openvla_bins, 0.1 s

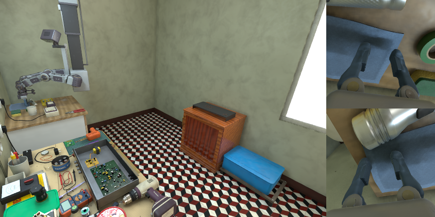R -1443 -89 1735, -3 92 38, 63 32 -71, 32. L -1358 -45 1637, -4 92 38, 63 32 -71, 32. Base. Camera 758, 4 -92 -38

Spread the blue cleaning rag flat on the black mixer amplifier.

127 131 129 128 128 128 113 128 131 130 128 128 128 113 128 128 128
